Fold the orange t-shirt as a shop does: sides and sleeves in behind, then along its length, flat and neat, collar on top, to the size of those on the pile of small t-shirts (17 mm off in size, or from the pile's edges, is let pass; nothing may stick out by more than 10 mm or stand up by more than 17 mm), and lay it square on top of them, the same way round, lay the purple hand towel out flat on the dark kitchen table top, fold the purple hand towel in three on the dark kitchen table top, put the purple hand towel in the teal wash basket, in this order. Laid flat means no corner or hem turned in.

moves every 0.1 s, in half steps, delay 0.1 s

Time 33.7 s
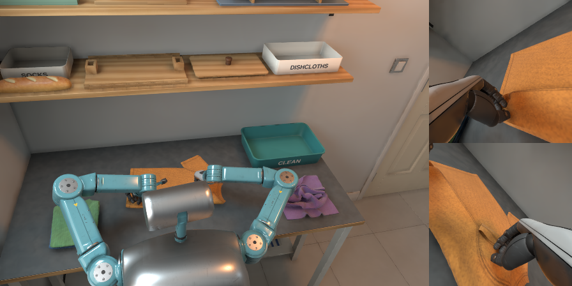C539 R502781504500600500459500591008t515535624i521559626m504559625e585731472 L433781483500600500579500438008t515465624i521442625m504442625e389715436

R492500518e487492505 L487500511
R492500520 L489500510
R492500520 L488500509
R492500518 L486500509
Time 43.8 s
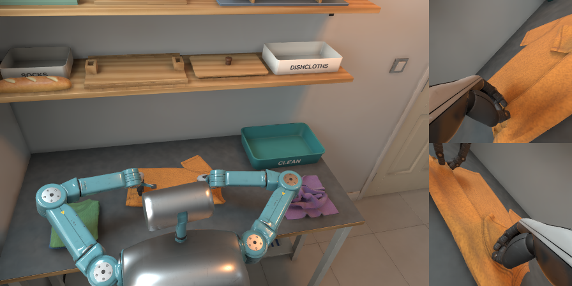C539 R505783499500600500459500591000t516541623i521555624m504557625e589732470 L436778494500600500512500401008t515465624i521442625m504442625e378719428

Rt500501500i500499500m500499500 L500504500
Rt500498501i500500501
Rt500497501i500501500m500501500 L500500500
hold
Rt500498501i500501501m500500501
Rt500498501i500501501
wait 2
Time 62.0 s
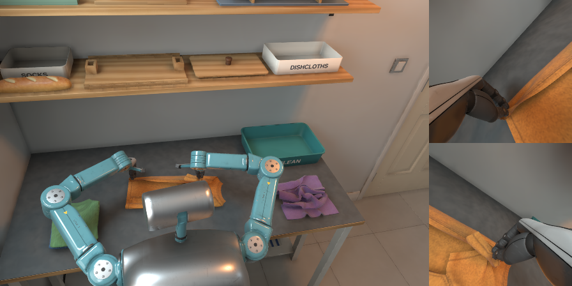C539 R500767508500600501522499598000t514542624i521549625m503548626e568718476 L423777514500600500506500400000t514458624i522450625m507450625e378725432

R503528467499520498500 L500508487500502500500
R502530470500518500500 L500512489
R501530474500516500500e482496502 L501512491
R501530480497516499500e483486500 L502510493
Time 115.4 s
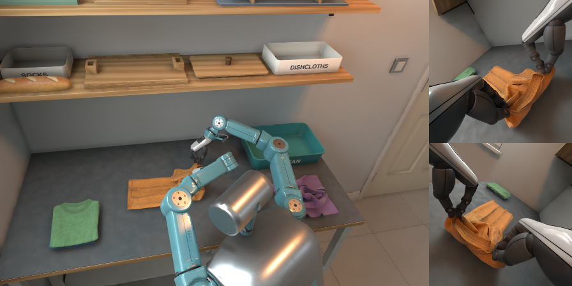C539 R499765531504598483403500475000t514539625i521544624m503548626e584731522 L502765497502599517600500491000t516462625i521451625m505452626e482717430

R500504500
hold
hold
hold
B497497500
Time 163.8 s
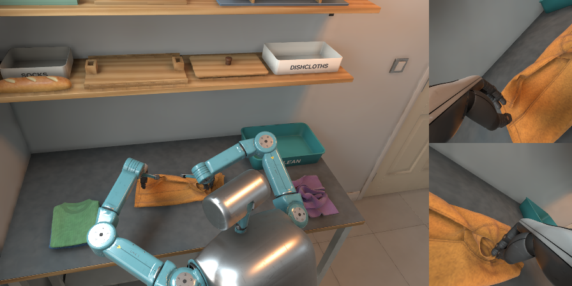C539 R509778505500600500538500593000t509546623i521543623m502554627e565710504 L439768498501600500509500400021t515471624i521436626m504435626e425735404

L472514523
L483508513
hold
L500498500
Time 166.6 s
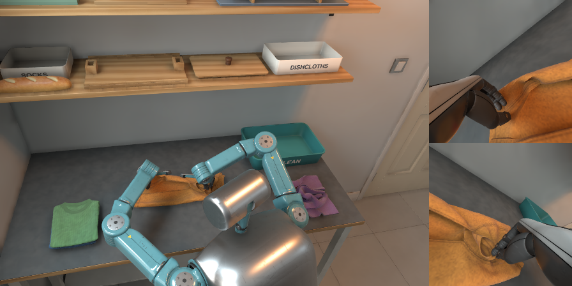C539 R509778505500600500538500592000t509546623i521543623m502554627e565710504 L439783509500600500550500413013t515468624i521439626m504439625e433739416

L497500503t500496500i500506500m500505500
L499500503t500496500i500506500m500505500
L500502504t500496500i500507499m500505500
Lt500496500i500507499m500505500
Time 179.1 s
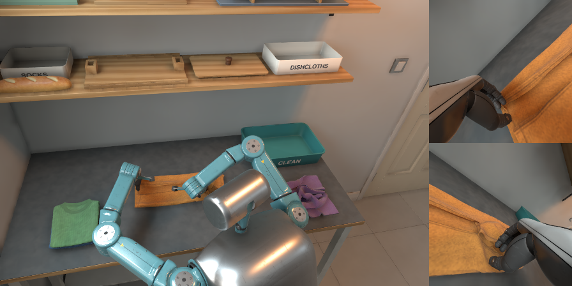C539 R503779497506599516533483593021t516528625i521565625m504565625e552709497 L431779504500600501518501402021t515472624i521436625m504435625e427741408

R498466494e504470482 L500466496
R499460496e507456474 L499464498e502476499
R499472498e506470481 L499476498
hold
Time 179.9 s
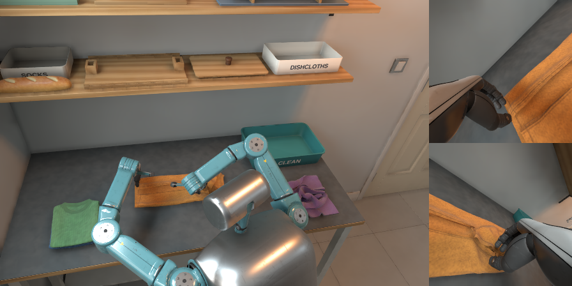C539 R502771496506599516533483593021t516528625i521565625m504565625e553703492 L431771503500600501518500402021t515472624i521436625m504435625e427737408

hold
R501494504498492501500
R504488505496484501500
R505484509496478501500
R503484509494476500500
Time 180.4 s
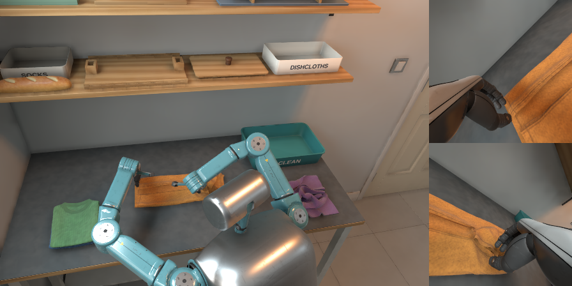C539 R503770497504599514526485595021t516528625i521565625m504565625e557701494 L431772503500600501518500402021t515472624i521436625m504435625e427737408

R503482509494476500500
R504484511494474500500
R505486513494472502500
R504488511494472502500
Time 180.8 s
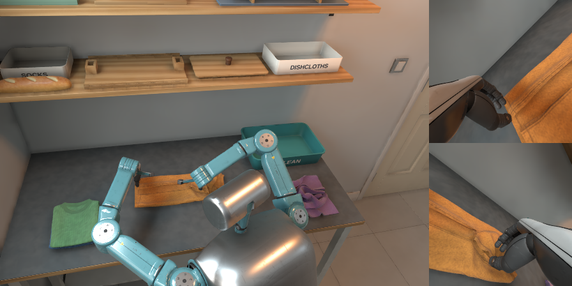C539 R504766499502599510507489599021t516528625i521565625m504565625e566701498 L431772503500600501518500402021t515472624i521436625m504435625e427737408

R504490511494470500500
R502492512494468500500
R503494514494466500500e547506517
R503496514495464498500e546506515
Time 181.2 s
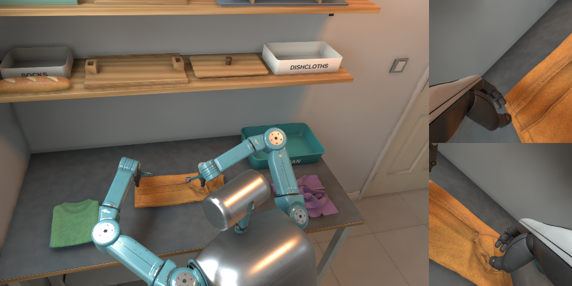C539 R504764501499600506484494599021t516528625i521565625m504565625e576702502 L431772503500600501518500402021t515472624i521436625m504435625e427737408

R500496513495466498500
R500498513496468500500
R500498513496468500500
R502498510496470500500
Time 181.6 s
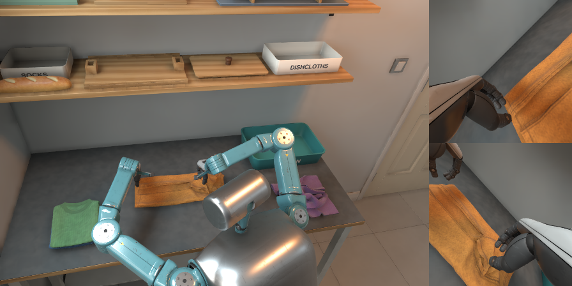C539 R504763504499600503463497593021t516528625i521565625m504565625e582704505 L431772503500600501518500402021t515472624i521436625m504435625e427737408

R500498511496472500500
R499500509497476499500
R500500506497486499500
hold
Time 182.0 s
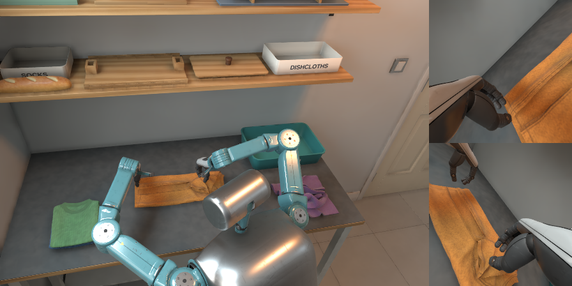C539 R504763506500600500443500582021t516528625i521565625m504565625e589708508 L431772503500600501518500402021t515472624i521436625m504435625e427737408

hold
hold
R495500510500490500500t499498500i500502500m500502500 L511496496500490500500t500502500i500497500m500498500
R491500522500480500500 L524492491500482500500
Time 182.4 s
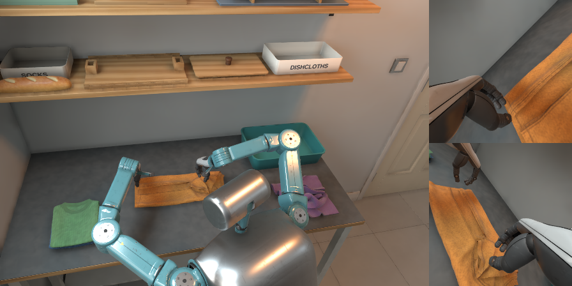C539 R504763506500600499442501582021t516528625i521565625m504565625e589708508 L431772503500600501518500402021t515472624i521436625m504435625e427737408

R490500529501474502500 L530490489500478500500
R486500531501472502500e513514506 L532488488498476501500
R484500532500470500500 L534488489498472501500
R484500532500468500500 L537490491500472500500
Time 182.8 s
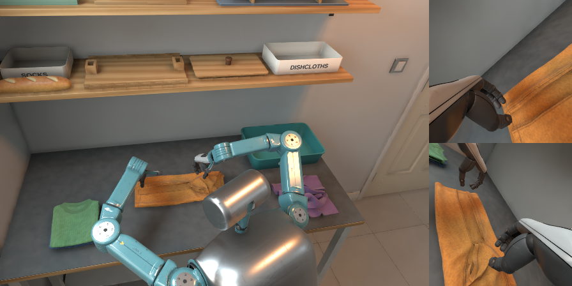C539 R502763512500600499429500570025t515527625i521567625m504567625e592712510 L437770501500600500533500405025t515473624i521433625m504433626e427734408

R482502532501468502500 L540490492500472500500
R479500531501466502500 L541492491500470500500
R477500530500464500500 L544494492500468500500
R476500528500464500500 L545496494499468498500e525478527
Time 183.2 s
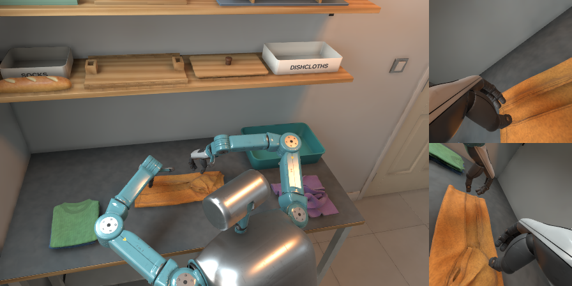C539 R497763519500600499412500548025t515527625i521567625m504567625e591718512 L447767499500600501555501416025t515474624i521433625m504433626e431730412

R474502527500464500500 L545498496499468498500
R473500525500462500500 L545498496502468499500
R472504523500462500500 L545502500502468499500
R472504521498462501500 L544502503501470497500
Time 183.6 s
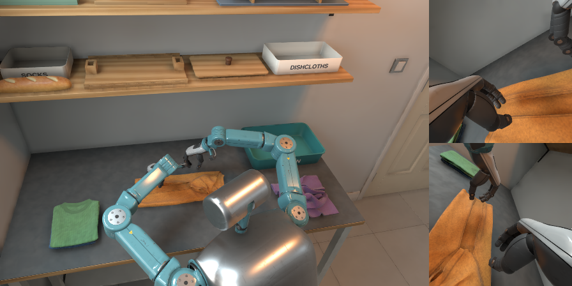C539 R492763524500600499403501526025t515527625i521567625m504567625e587721513 L455767498501600501571500430025t515474624i521433625m504433626e435728417

R471506519498462501500 L544500505501470497500
R469506520498464501500 L545500507502470499500
R470508517498466501500 L544500509502472499500
R469510516498466501500 L542500510502474499500e546482532
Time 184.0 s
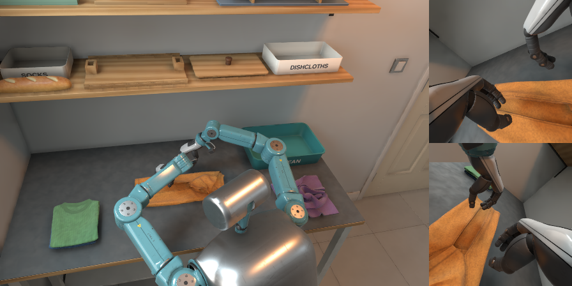C539 R485764529501600497400501495025t515527625i521567625m504567625e574728514 L466767500501600503587500450025t515474624i521433625m504433626e445726427

R471510513498468501500 L540500511501474497500e549474529
R471510513498470501500 L538502511501474497500e548482527
R472508510500472500500 L534502511502478499500e548484525
R475510507500476500500 L529502510500482500500e543484518
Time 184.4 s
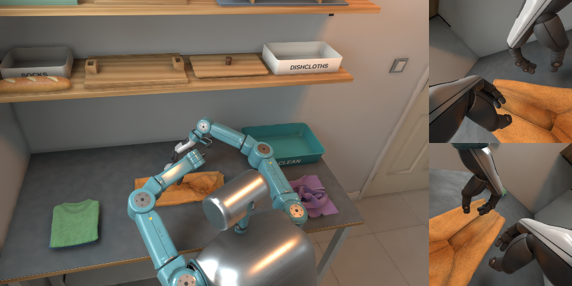C539 R479766531501600495404500472025t515527625i521567625m504567625e559732509 L475767502502600505595499468025t515474624i521433625m504433626e456722433

R486504503500486500500 L517500506500488500500e530488512
L507500502
R501500502
hold
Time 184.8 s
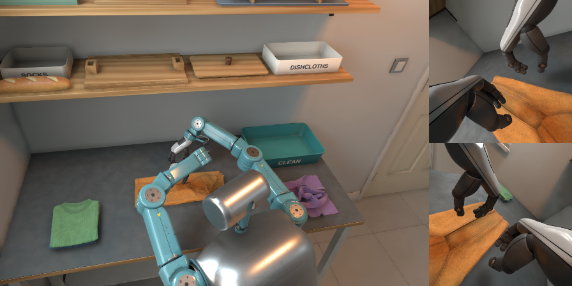C539 R476767532502600495407500464025t515527625i521567625m504567625e553732506 L478767503502600505597500475025t515474624i521433625m504433626e459721434

hold
hold
B502503503
B507514510
B513529519
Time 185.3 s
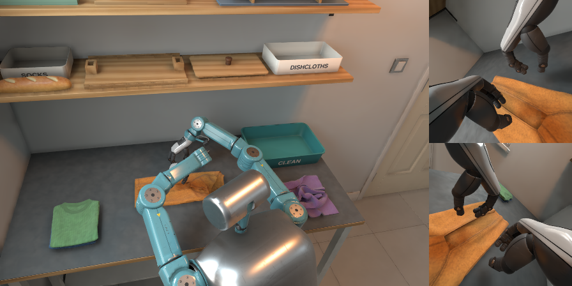C539 R476767532502600495407500464025t515527625i521567625m504567625e553732507 L477767503502600505597500475025t515474624i521433625m504433626e459721434

B518541526
B520546529
B519543528
B515534522
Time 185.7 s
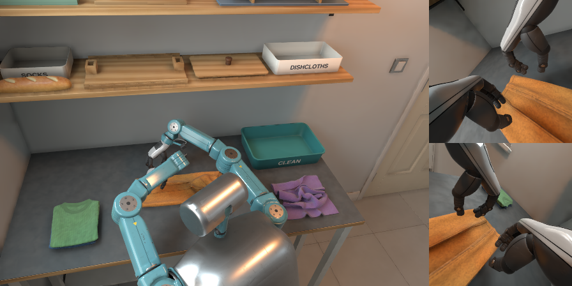C539 R447767521502600495410500457025t515526625i521567625m504567625e526732502 L450768492501600505598500482025t515474624i521433625m504433626e437721422

B509520514
hold
hold
hold
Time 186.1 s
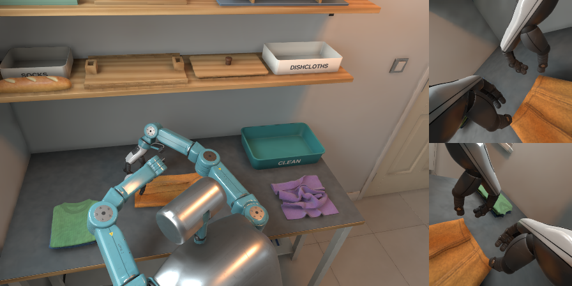C539 R429767513503600495412500453025t515526625i521567625m504567625e509732497 L434768484502600505599499486025t515474624i521433625m504433626e424721414

hold
hold
hold
R497508499 L497508499
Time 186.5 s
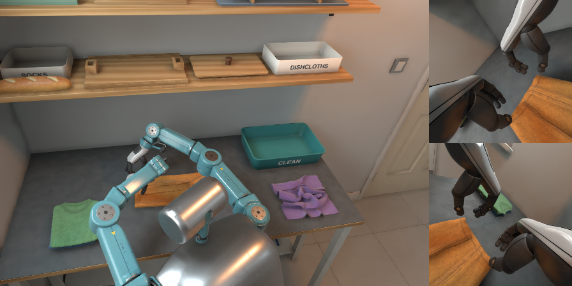C539 R430767513502600495412500453025t515526625i521567625m504567625e510732497 L435768485501600505599500486025t515474624i521433625m504433626e425721414

R493516498 L495516498
R492520496 L493520498
R493522498 L493522498
R493524498 L494524500
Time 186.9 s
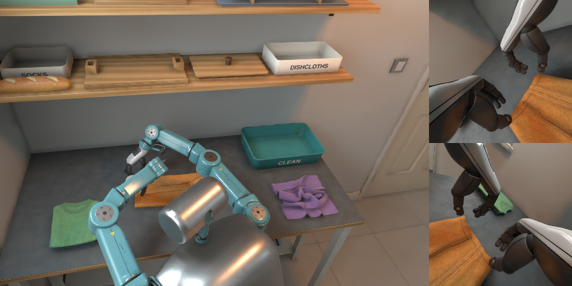C539 R429771513502600495412500453025t515526625i521567625m504567625e509734497 L434771485501600505599500486025t515474624i521433625m504433626e423723414

R493526498500498500500 L494526500
R495526498 L496526500501498502500
R497526497 L497526499
R497526499 L499526498
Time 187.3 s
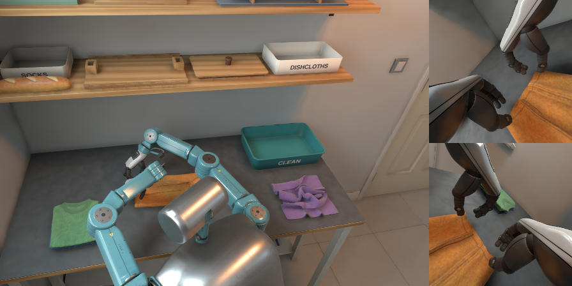C539 R427776512502600495412500452025t515526625i521567625m504567625e508737497 L433776484500600505599500487025t515474624i521433625m504433626e422726414

R498524501 L497526499
R498522501 L498522501
R500520500 L500518500
L500512500
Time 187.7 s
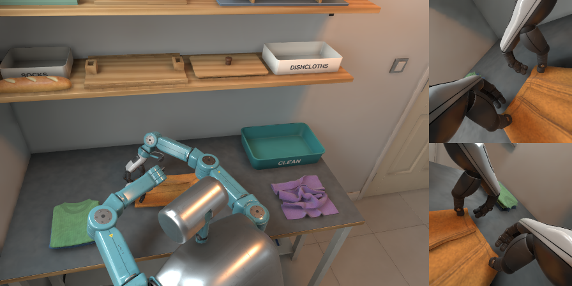C539 R427781512502600495412500452025t515526625i521567625m504567625e508739497 L432781484500600505599500487025t515474624i521433625m504433626e422728415

R500504500 L500504500
R500500500
hold
hold
R500502500 L500504500
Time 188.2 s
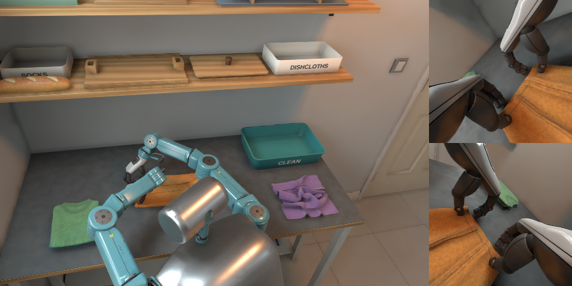C539 R427782512502600495412500452025t515527625i521567625m504567625e508740497 L432782484500600505599500487025t515474624i521433625m504433626e422729415

R500506500t501500499 L500506500
R500508500 L500508500
R500506500 L500508500
R500506500
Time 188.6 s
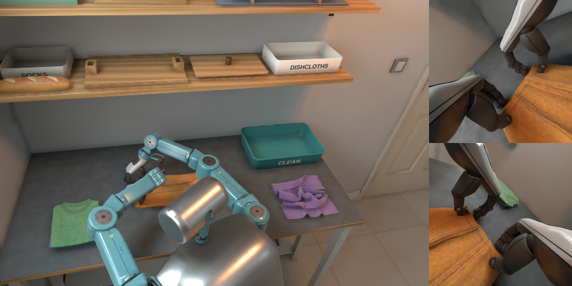C539 R427783512502600495412500452025t515527624i521567625m504567625e509741498 L433783484500600506599500487025t515473624i521433625m504433626e422729415

Rt500501501 Lt501500500
hold
hold
Lt501500501
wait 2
Rt500503500i500497500m500498500 Lt501497500i500503500m500503500
R501506502t500505500i500495500m500495500 L500506500t500494500i500505500m500506500
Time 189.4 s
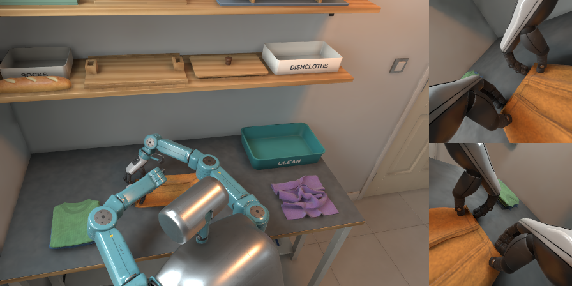C539 R427783512503600496412500452024t515527625i521567625m504567625e509741498 L433783484501600506599500487024t515473625i521433625m504433626e422729415

R503506503t500506500i500495500 L503506501i500505500
R503506503t500506500i500495500m500495500 L503506501t500494500i500505500m500506500
R503508503t500506500i500495500m500495500 L502508499t500493500i500505500m500506500
R503508501t500506499i500494500m500495500 L502506499i500505500m500506500
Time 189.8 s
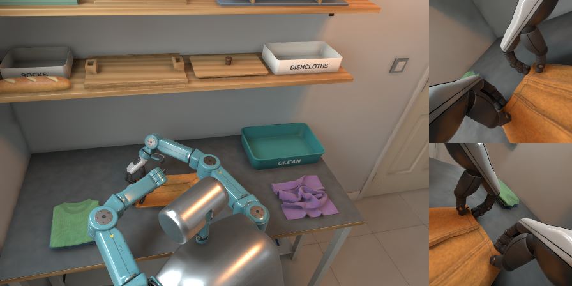C539 R428783513503600496412500452013t515532625i521560626m504561625e510741498 L434783484501600506599500487014t514469625i521439625m504440626e422729415

R503508501t500507499i500494500m500495500 L503506501t501498499i500506500m500506500
R503508503t500507500i500494500m500495500 L503508501i500506500m500506500
R503508503t500501500i500493500m500495500 L504506499i500506499m500506499
R503510503i500492499m500494500 L506506500i500507499m500506499
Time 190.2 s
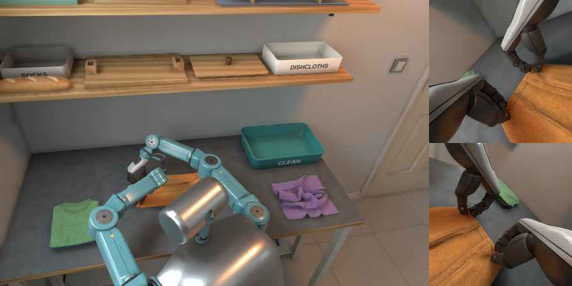C539 R429783513502600496412500452004t515536625i521555626m504555625e511741499 L434783484500600506599500487004t515466624i521446626m504448626e422729415

R503510503i500493498m500495500 Lm500505499
Rm500494499 L504506500i500505499
Rt501509498i499494498m500497498 Lt500493498i500505498m501504498
Rt502522492i498486494m501494496 L503508501t502479493i499513494m501508496
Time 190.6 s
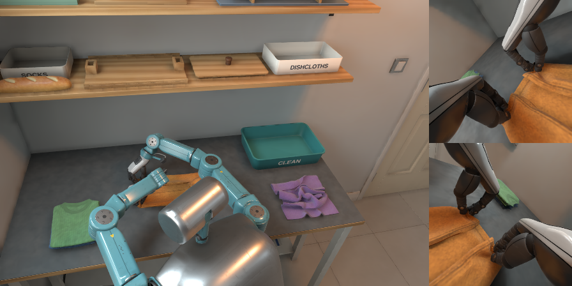C539 R429783513502600495412500452000t515535625i521550626m504551626e511741500 L435783484500600506599501487001t515466624i521450626m504450626e422729415

Rt504534485i497478489m501490494 L503508501t503468486i498520490m501512493
R501508502t505536482i497475487m501489493 Lt504466484i497521489m501513492
Rm501489494
hold
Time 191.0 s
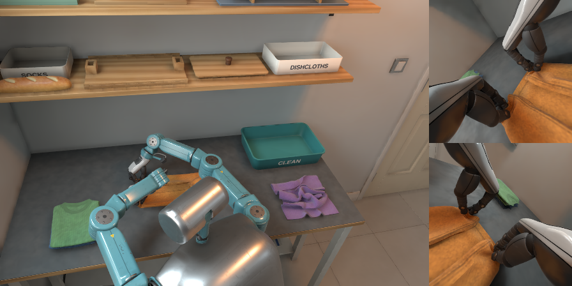C539 R430783514502600495412500452000t515539624i521550626m503547624e511741500 L435783484500600506599501487000t516464624i521451625m507450626e423730415

Lt504467484i498522488m499514492
hold
hold
Lt504467484m500514492
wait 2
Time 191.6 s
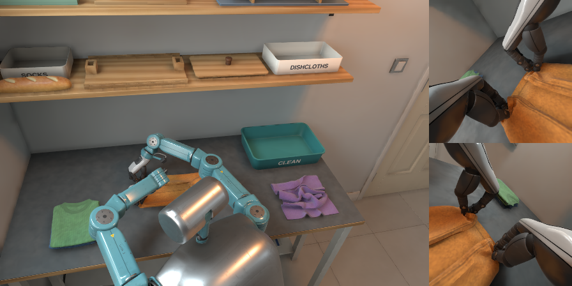C539 R430783514502600495412500452000t515539624i522550626m503546623e511741500 L435783484500600506599500487000t514463624i521452625m504452625e423730415

Lt505467484i497522489
hold
R498502501 L502500499t505466484m501513493
R500490500 L502488499i497522488
R500478500 L503478501t505466483m501513493
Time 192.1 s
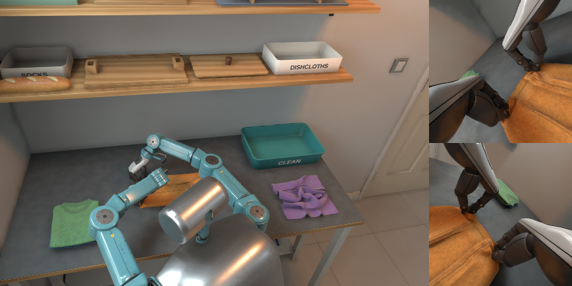C539 R430783514503600495412500452000t515539624i522550626m503546623e511741500 L435783484500600505599500487000t514463624i521453625m505452626e423729415

R502468499 L503468501499500498500
R502464499 L504466500
R504464500 L505464502
R507462502 L507462502
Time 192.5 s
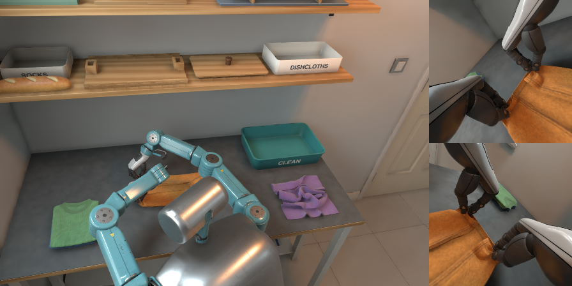C539 R430776514502600495412500452000t515539624i522550626m503546623e511737499 L436776484501600505599499487000t514463624i521452625m504453626e424726415

R510460503 L511460502
R513460501 L513460501t505466483
R516460503 L514460503
R518462504 L517462505
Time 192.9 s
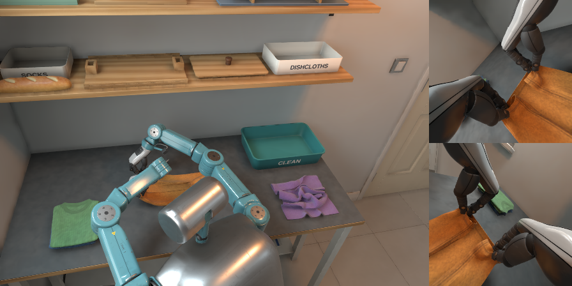C539 R433767514502600495412500452000t515539624i522550626m503546623e513733500 L438767485501600505599499487000t515462624i521452625m504453626e427722416

R518464504 L518464504e523474504
R518466504 L520466503e523468500
R522468502 L522466502e526468501
R523472504 L523470504e527472503
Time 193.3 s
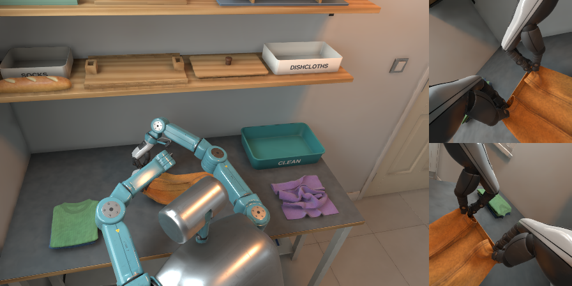C539 R436760515502600495412500452000t515539624i522550626m503546623e515730501 L442760485501600505599499487000t515462624i521452625m504453626e430717416

R523472504 L524472506
R523476504 L523476504
R523478504 L523478504
R518484504 L516484503
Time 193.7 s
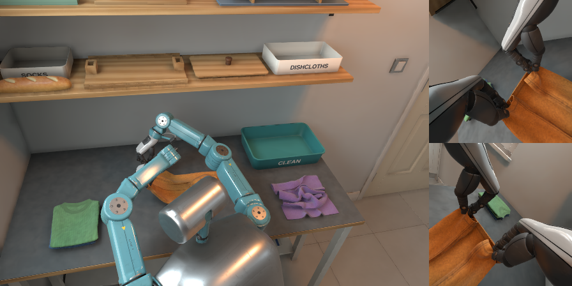C539 R442754516502600495412500452000t515539624i522550626m503546623e521727503 L447754486501600505599499487000t515462624i521451625m504453626e437712417

hold
hold
L500502500
hold
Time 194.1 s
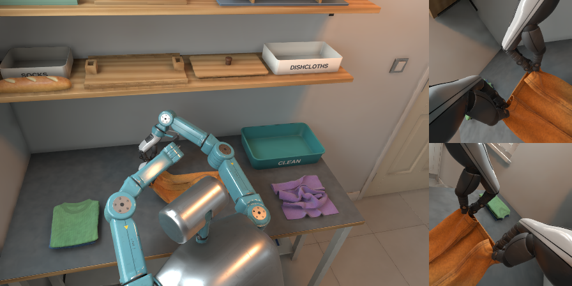C539 R443752516502600495412500452000t515540624i522550626m503546623e522727503 L449752487501600505599499487000t515462624i521451625m504453626e438712418

hold
hold
hold
hold
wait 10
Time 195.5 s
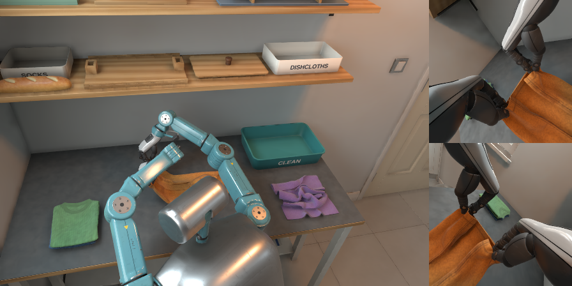C539 R443753516502600495412500452000t515540624i522550626m503546623e522727503 L449752487501600505599499487000t515461624i521451625m504452626e438712418

hold
B499499500
B496494500
B491485500
B484474500
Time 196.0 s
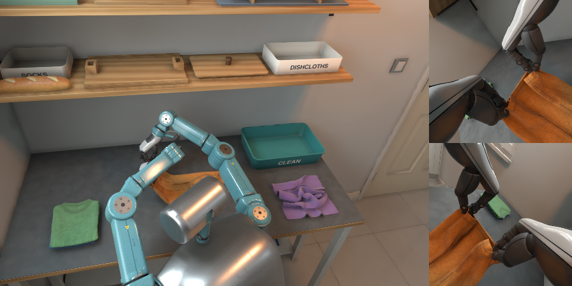C539 R446753517503600495412500452000t515540624i522550626m503546623e525727504 L452753487502600505599499487000t515461624i521450625m504452626e441712418

B478465500
B474457500
B470451501
B468448501
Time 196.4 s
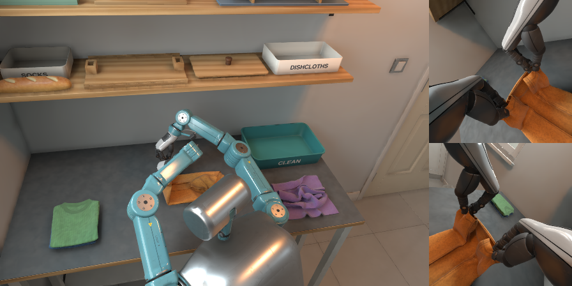C539 R464752520503600495412500452000t515540624i522550626m503546623e540727507 L470752491501600505599499487000t515461624i521450625m504453626e456712421

B467447500
B468449500
B470452501
B474457501
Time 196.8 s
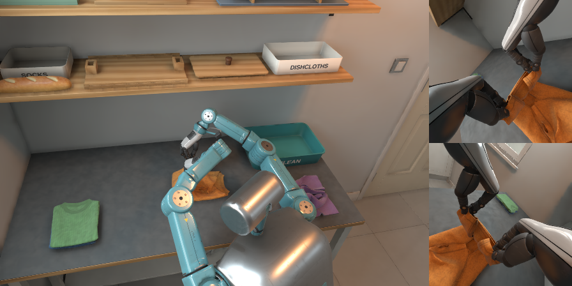C539 R494752526502600495412500452000t515540624i522550626m503546623e572727513 L500752497501600505599499487000t515461624i521450625m504453626e489712428

B478464500
L498500501 B484474500
B490484500
B496494500
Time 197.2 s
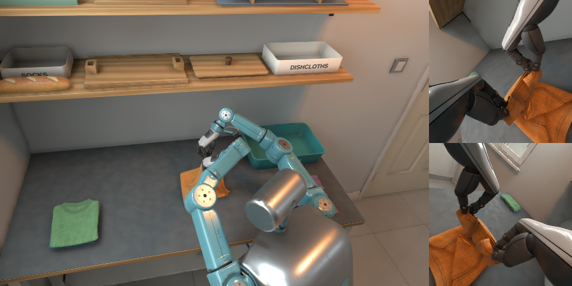C539 R508752529502600495412500452000t515540624i522550626m503546623e585727516 L514752500501600505599500487000t516461624i521450626m504453626e502712430

hold
hold
B500499500
hold
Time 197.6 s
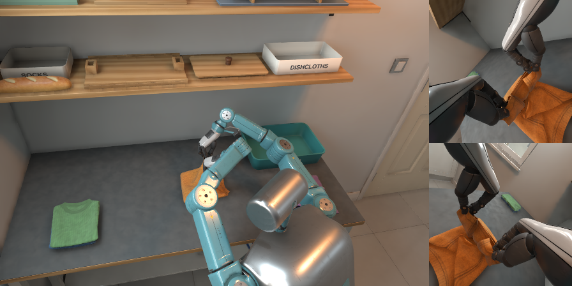C539 R508753529502600495412500452000t515540624i522550626m503546623e587727516 L514752500501600505599499487000t516461624i521450626m504453626e503712431

hold
hold
hold
hold
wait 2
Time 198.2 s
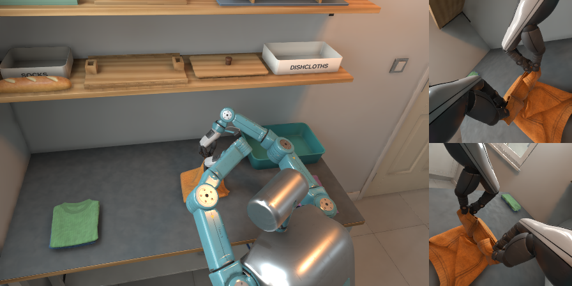C539 R509753529502600495412500452000t515540624i522550626m503546623e587727516 L515752500501600505599499487000t516461624i521450626m504453626e504712431

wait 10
R507508502 L507508502
R514518503 L513518501
R518524504 L517524505
R517524505 L517526505
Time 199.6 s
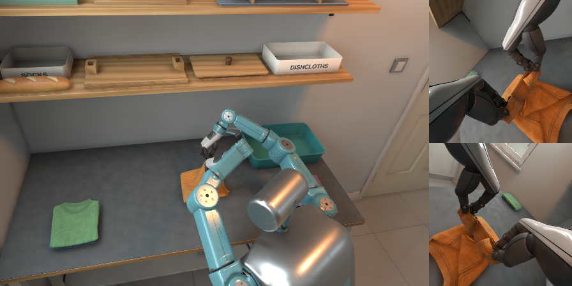C539 R511756530502600495412500452000t515540624i522550626m503546623e591729519 L517755500501600505599499487000t516461624i521450626m504453626e505714432

R517526505 L517528505
R518528504 L516530503
R518530502 L516532503
R516532503 L516532503
